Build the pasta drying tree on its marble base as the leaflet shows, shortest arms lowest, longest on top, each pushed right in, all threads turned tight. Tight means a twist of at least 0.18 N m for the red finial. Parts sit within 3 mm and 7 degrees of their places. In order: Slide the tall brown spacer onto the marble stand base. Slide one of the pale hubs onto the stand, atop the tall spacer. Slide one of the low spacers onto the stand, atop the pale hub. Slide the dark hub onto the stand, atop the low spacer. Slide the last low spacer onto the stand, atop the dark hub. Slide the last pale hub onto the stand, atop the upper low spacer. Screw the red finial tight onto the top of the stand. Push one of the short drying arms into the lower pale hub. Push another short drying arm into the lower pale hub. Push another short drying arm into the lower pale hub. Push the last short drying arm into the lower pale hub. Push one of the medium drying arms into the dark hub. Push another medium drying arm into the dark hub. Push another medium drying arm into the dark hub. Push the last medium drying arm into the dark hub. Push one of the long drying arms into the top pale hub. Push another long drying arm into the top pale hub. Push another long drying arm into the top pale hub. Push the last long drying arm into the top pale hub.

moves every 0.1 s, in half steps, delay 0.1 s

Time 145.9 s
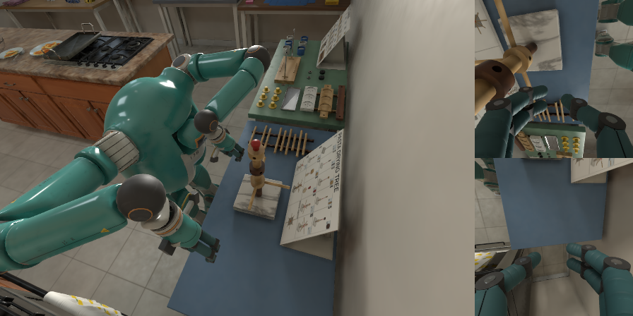C550 R462632290516598494593483468034t500474646i512525646m488525647e380590282 L480663390524594523412511547018t500518645i512484646m488483647e508597439

L589506584492484518500
L595512578490484519500
L599518574489484517500e500520630
L599522569488484516500
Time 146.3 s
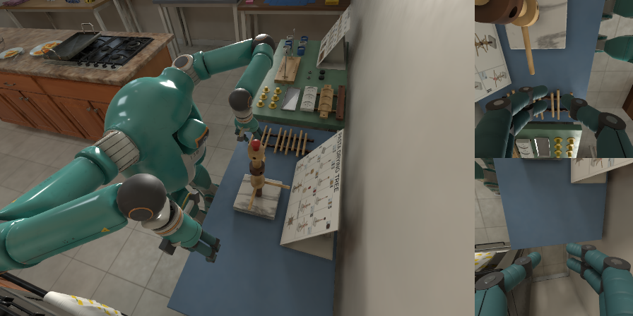C550 R462632290516598494593483468034t500474646i512525646m488525647e380590282 L499664409508598519407501537018t500518645i512484646m488483647e514602470

L595530567489486513500
L594538565490488510500
L592548564490492507500
L588556562489494506500
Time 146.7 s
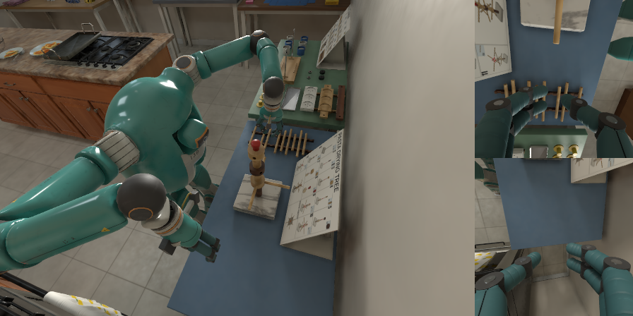C550 R462632290516598494593483468034t500474646i512525646m488525647e380590282 L519670423496599511404493527018t500518645i512484646m488483647e511607492

L581564561491498500500
L575572559492500498500
L569580556493502495500
L563586554493504492500e492532518
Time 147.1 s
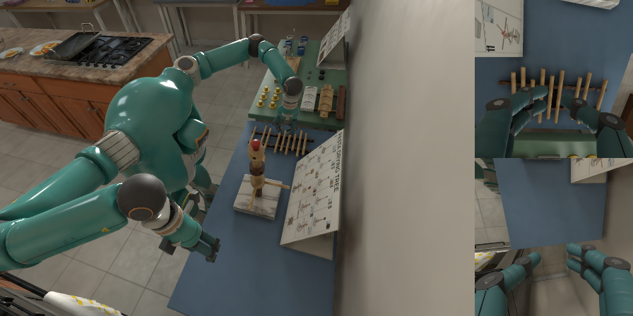C550 R462632290516598494593483468034t500474646i512525646m488525647e380590282 L537684436493600503403492525018t500518645i512484646m488483647e508614502

L556586549495506491500
L545580542497506490500
L529568528498506492500
L514548513
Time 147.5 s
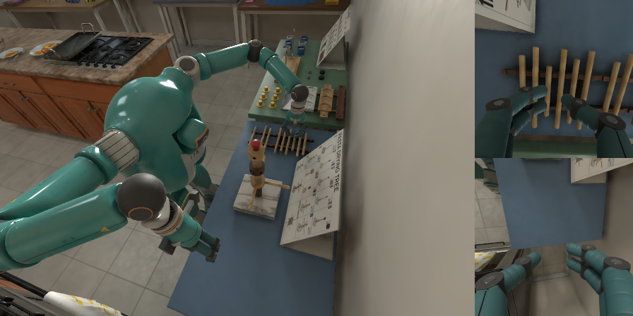C550 R462632290516598494593483468034t500474646i512525646m488525647e380589282 L549702447498600500404498529018t500518645i512484646m488483647e507622505

L505524502
hold
hold
hold
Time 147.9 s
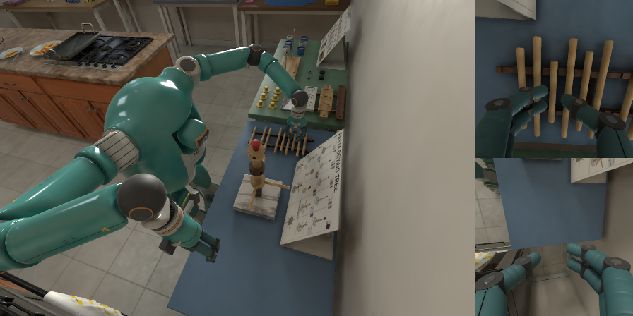C550 R462632290516598494593483468034t500474646i512525646m488525647e380590282 L552709449500600499405500530018t500518645i512484646m488483647e507625504

L501514502t500499500i500501500m500502499
L503530501t500493498i500505499m500507498
L502540499502500499500t500498499i500501499m500503499
L499540498t500492497i500506498m500507498
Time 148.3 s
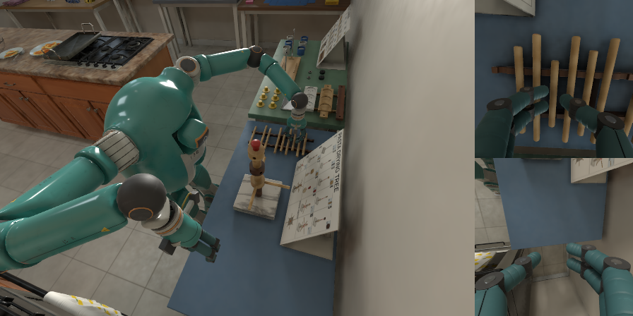C550 R462632290516598494593483468034t500474646i512525646m488525647e380590282 L552713449500600500405500530011t500515644i512486646m488487646e507627504

L500534500t500500501i500501500m500500501
L500528500t500495499i500504499m500503499
L500526500t500504503i500497502m500496502
L498530501m500495502
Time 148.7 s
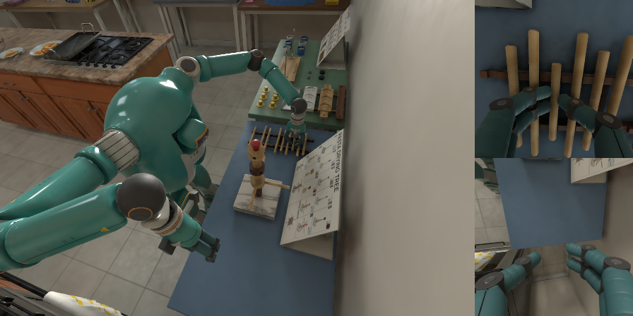C550 R462631290517598494593483468034t500474646i512525646m488525647e380589282 L552719448501600500405501530006t500513644i512490644m488490645e507631502

L497530504t500503502i500494503m500493503
L497528504i500493503m500492503
Li500491504m500491504
Lt500502500i500490504m500489504
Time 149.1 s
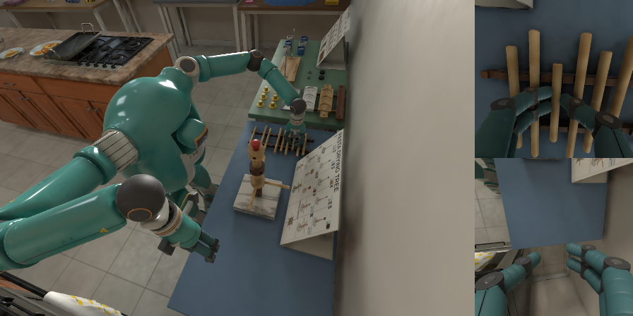C550 R462632290516599494593483468034t500474646i512525646m488525647e381589282 L552719448502600500405502530007t500516646i512491644m488491644e507631502

Li500489504m500488504
Lt500498499i500493503m500492503
L497530504t500492498i500500501m500499501
L497534504t500487495i500504499m500504499
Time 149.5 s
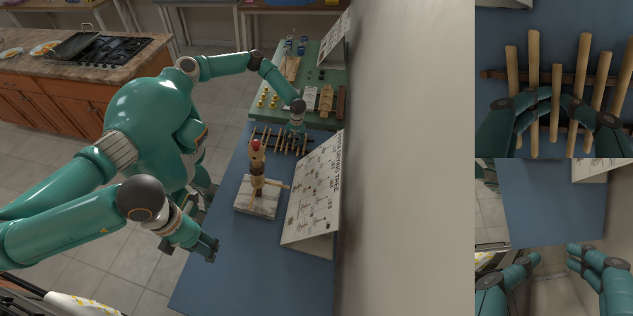C550 R462632290516599494593483468034t500474646i512525646m488525647e381589282 L552719448503600499405503530007t500515645i512491644m488491644e507631502

Lt500485494i500506498m500506498
hold
hold
hold
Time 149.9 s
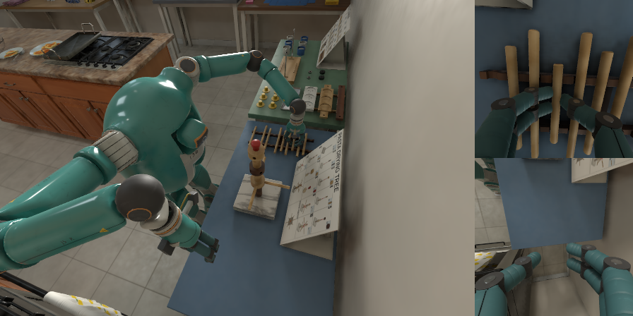C550 R462632290516598494593483468034t500474646i512525646m488525647e381589282 L552720448503600499405503530006t500515645i512492644m488492643e507631502

hold
hold
hold
hold
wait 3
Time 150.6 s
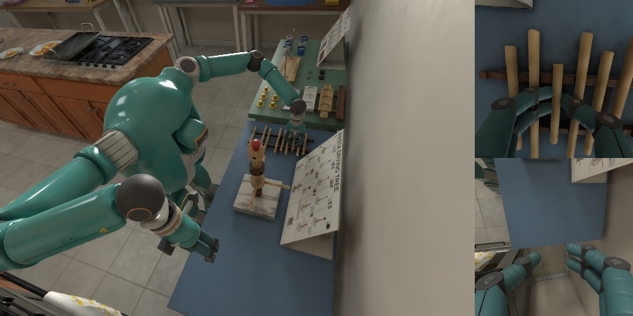C550 R462632290516598494593483468034t500474646i512525646m488525647e381589282 L552720448502600499405503530006t500515645i512492644m488492643e507632502

hold
hold
hold
hold
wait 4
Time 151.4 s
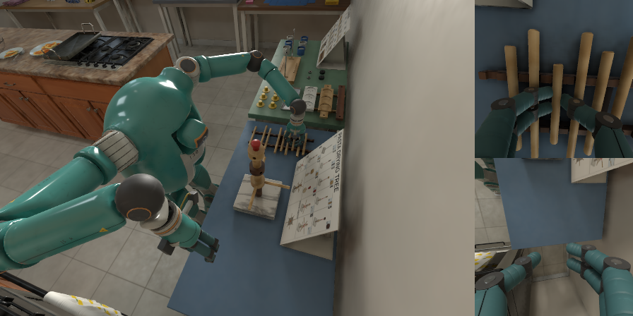C550 R462632290517598494593483468034t500474646i512525646m488525647e380590282 L552720448502600499405502530006t500515645i512492644m488492643e507632502

hold
hold
hold
hold
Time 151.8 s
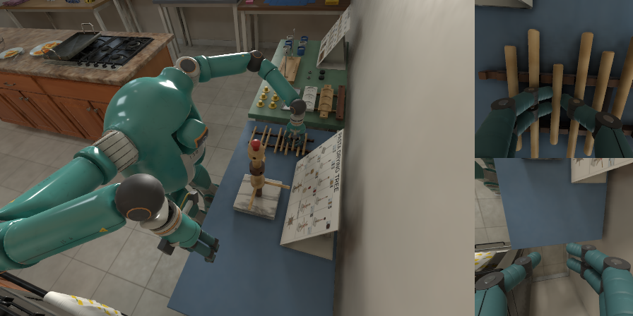C550 R462632290517598494593483468034t500474646i512525646m488525647e380590282 L552720448502600499405503530006t500515645i512492644m488492643e507632502

hold
L496526505
L496520505501500502500
L495510503500500500500
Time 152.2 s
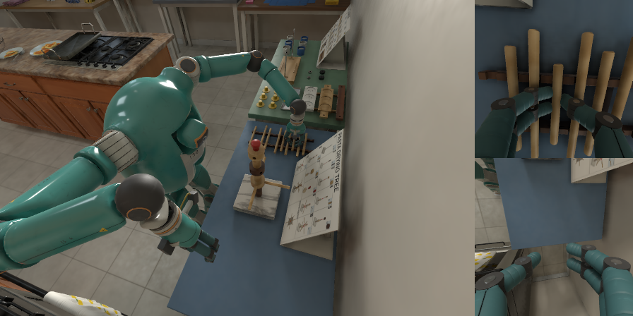C550 R462632290517598494593483468034t500474646i512525646m488525647e380590282 L552720448503600499405503530006t500515645i512492644m488492643e507632502

L495502503
L496492502
L494472501
L486454496500504500500t500488495i500509497m500509497
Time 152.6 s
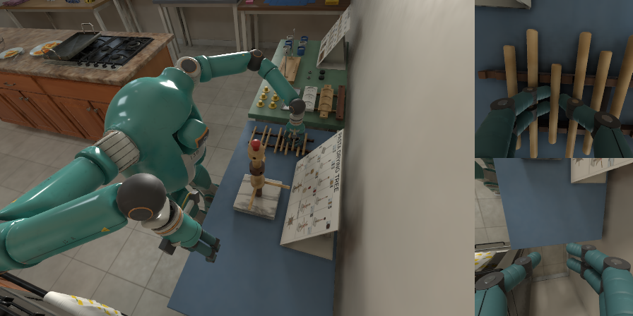C550 R462632290516598494593483468034t500474646i512525646m488525647e380590282 L552719448503600499405503530007t500513645i512489645m488489645e507631503

L456446483496516502500i500509496
L423444467496530505500
L406446456496538505500m500510496
L396452450495540503500e496470509
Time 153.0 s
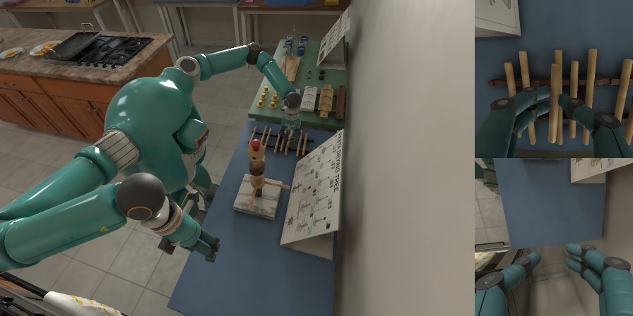C550 R462631290517598494593482468034t500474646i512525646m488525647e380590282 L540706443502600496410503544007t500513645i512489645m488489645e505623509

L393456444495542503500e502474499
L395458441498544501500
L399456434502546499500
L406456426505548497500
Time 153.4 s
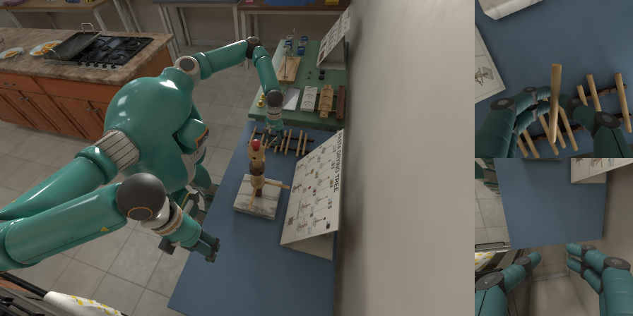C550 R462631290516598494593483468034t500474646i512525646m488525647e380590282 L520697433500600494426504567007t500513645i512489645m488489645e505619508

L412456418512550493500
L419458409519552490500
L423466403523556492500e536482335
L421476400528560496500e519482321
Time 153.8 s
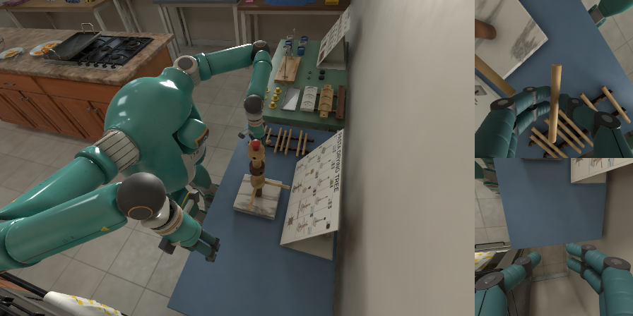C550 R462631290516598494593483468034t500474646i512525646m488525647e380590282 L501687416505600502456500590007t500513645i512489645m488489645e513617487

L415488402526560502500e498492324
L411498407523560508500
L411508416520560512500
L421516425517554514500
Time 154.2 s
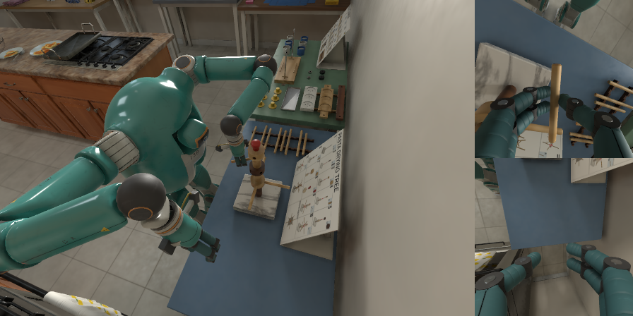C550 R462631290516598494593483468034t500474646i512525646m488525647e380590282 L483684395510598518500482598007t500513645i512489645m488489645e514614450

L452526449511538512500
L486530474504520507500t500489495i500509496m500510495
L502520492500508504500
L504508498
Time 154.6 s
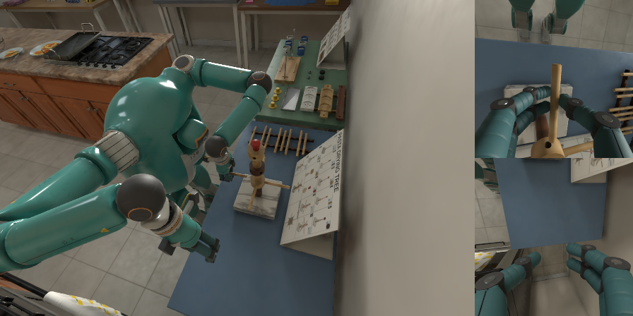C550 R462632290516598494593483468034t500474646i512525646m488525647e380590282 L472688383508596525530474592007t500513645i512489645m488490645e507619432

hold
hold
L504504495499498498500
L509506491498496496500
